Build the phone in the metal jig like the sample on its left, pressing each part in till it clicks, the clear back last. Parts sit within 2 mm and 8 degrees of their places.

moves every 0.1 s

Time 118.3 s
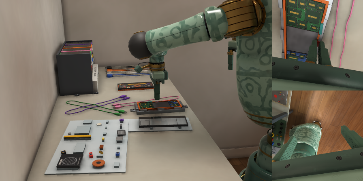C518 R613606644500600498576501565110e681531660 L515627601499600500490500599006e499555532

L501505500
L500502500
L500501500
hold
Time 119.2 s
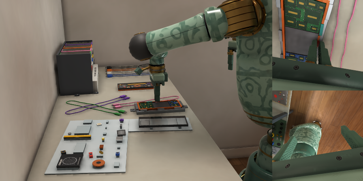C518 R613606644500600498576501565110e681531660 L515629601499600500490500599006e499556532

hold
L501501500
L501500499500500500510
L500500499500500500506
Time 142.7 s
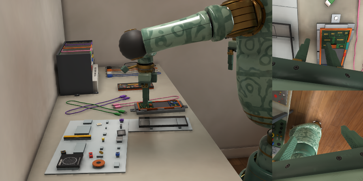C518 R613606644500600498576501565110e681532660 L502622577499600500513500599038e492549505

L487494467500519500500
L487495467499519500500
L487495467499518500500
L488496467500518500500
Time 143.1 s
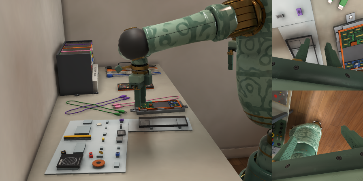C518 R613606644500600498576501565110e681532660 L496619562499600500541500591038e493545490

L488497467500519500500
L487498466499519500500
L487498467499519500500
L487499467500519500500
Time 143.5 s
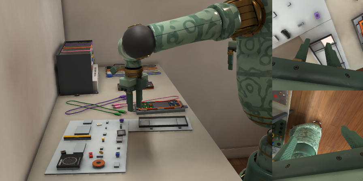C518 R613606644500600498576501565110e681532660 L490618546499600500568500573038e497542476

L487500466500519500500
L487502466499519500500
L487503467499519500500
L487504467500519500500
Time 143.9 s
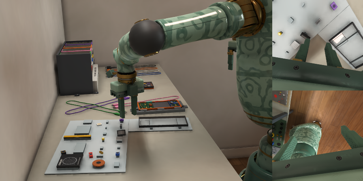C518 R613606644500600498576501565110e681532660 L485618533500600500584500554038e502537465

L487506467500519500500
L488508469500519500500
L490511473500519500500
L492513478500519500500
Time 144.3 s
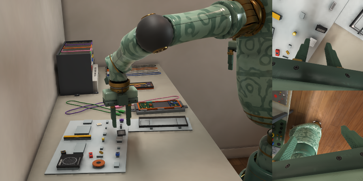C518 R613606644500600498576501565110e681532660 L479623518500600501597500524038e506534459

L495512486500518501500
L497510493500517501500
L499506498499511500500
hold
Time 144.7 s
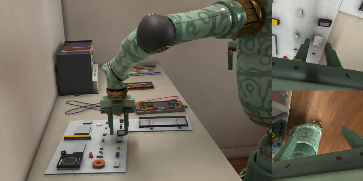C518 R613606644500600498576501565110e681532660 L477627514500600500600500501038e507534458

L500500500500501500500
hold
hold
L500505500500500500494
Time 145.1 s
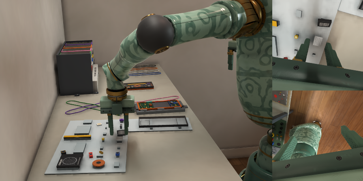C518 R613606644500600498576501565110e681532660 L477627514500600500600500500038e506534458

L500510500
L500510500
L500507500
L500504500
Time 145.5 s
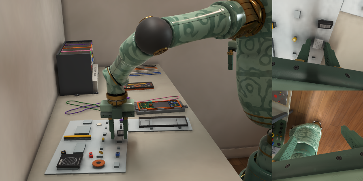C518 R613606644500600498576501565110e681532660 L477631514500600500600500500032e506536460

hold
hold
L501499500500500500480
hold
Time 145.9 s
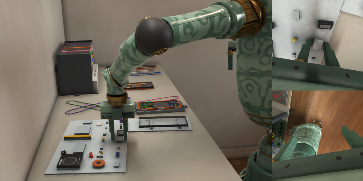C518 R613606644500600498576501565110e681532660 L477632514500600500600500500032e505536460

L500500500
hold
L500499501
L502493506
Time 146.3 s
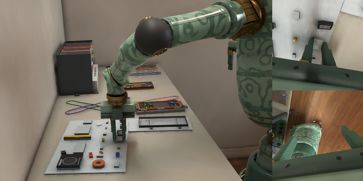C518 R613606644500600498576501565110e681532660 L477631514500600500600500500021e505536460

L504486513
L508481523500499501500
L511481533
L513483543500499500500
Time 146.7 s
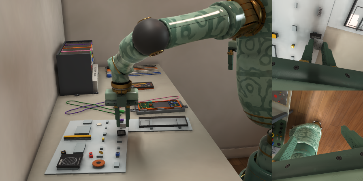C518 R613606644500600498576501565110e681532660 L480624524499600500600501501021e504537462

L515486549500498499500e484510529
L516490551e483510535
L516491552500498500500e484511539
L517494552e486512542
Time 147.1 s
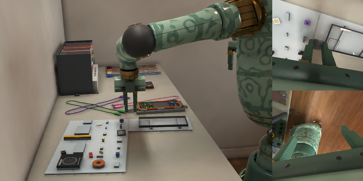C518 R613606644500600498576501565110e681531660 L488619549500600500600500504021e497542477

L516497552501498500500e488511546
L516499553
L516500552500499500500
L517502552500498500500
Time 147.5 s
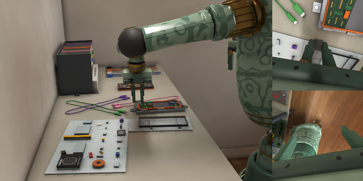C518 R613606644500600498576501565110e681532660 L495619572500600500600500506021e492546499

L516505551
L514508546501498501500
L512510538
L509512526501499500500
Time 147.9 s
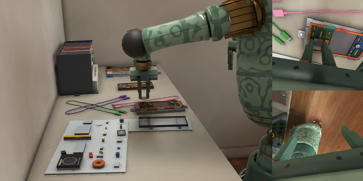C518 R613606644500600498576501565110e681531660 L501623591499600500600501509021e494551519

L505512514501498500500
L502508506
hold
hold
hold
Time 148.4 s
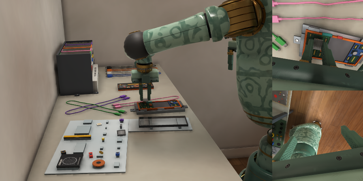C518 R613606644500600498576501565110e681532660 L502626594499600501599501510021e496553523

hold
L499504499
L499507499
L500507499
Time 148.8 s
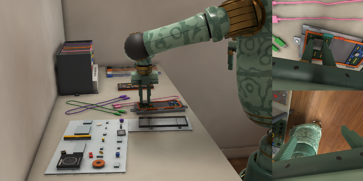C518 R613606644500600498576501565110e681532660 L501628594499600500599501510021e496554523

L501505500
L501504500
L500504499
L500505499
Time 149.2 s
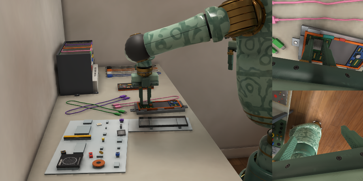C518 R613606644500600498576501565110e681532660 L501629594499600501599501510021e496555523

L500506499
L500509499
L500511499
L500511499
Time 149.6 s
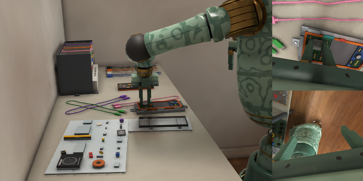C518 R614606644500600499576501565110e681531660 L501630594499600501599501510021e496555523

hold
hold
L500506499
L500502499499500500510
L500501499499500500506
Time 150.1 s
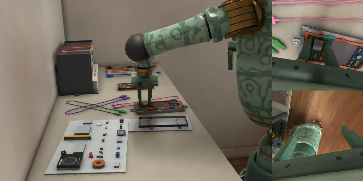C518 R613606644500600498576501565110e681532660 L501630594499600500599501510030e496555523

L501500499
L501495499
L499489498
L493486493500504500500
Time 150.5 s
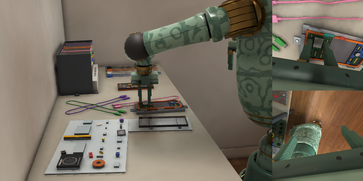C518 R613606644500600498576501565110e681532660 L501627593499600500600501509027e496554523

L487487487500508500504
L481487481500512500500
L478488478500516499500
L476489476500518499500
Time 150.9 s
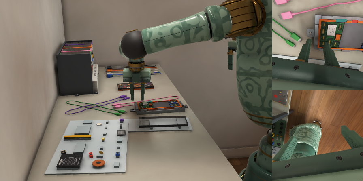C518 R613606644500600498576501565110e681532660 L493622586500600500600500492031e493551515

L475491475500518500500
L475493475500518500500
L476495476500518500500
L475496475500518501500
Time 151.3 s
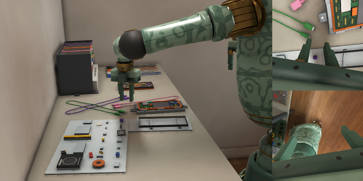C518 R613606644500600498576501565110e681532660 L481619574500600500593500462031e492549504

L475497474500518501500
L475498475500518500500
L475500475499517500500
L475502475500517500500
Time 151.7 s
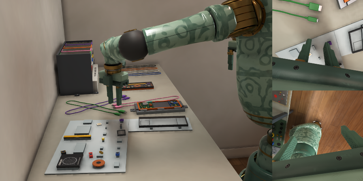C518 R613606644500600498576501565110e681532660 L470618563500600500579500439031e493548496

L475504475500518500500
L475507476500518501500
L476511477500518501500e501499492
L481514481500518500500
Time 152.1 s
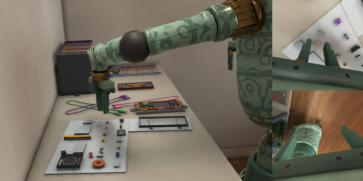C518 R613606644500600498576501565110e681532660 L460622553500600500562500422031e494548491

L486515485500518500500
L492515491500518501500
L496512496500517501500
L499506499500510500500
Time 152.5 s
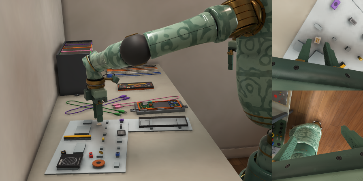C518 R613606644500600498576501565110e681532660 L456628549500600500537500407031e494550491

L501502500500503500500
hold
hold
L500505500500500500494
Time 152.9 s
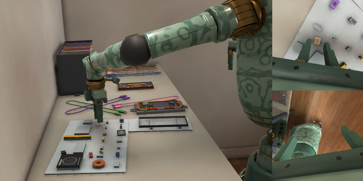C518 R613606644500600498576501565110e681532660 L456629549500600500537500407028e494551491

L500510500
L500510500
L500507500500500501500
L500504500
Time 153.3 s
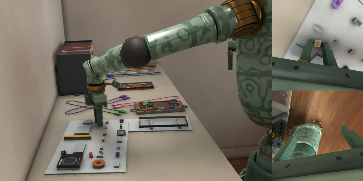C518 R613606644500600498576501565110e681532660 L456633549499600500536500407025e494552492

hold
hold
L501499500500500500483
hold
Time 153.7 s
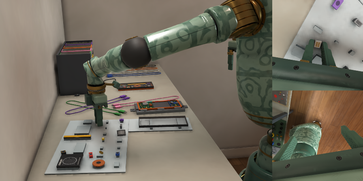C518 R613606644500600498576501565110e681532660 L456633549499600500536500407014e495553492

hold
L500500499
L500499499
L500496500
L501491501500499500500
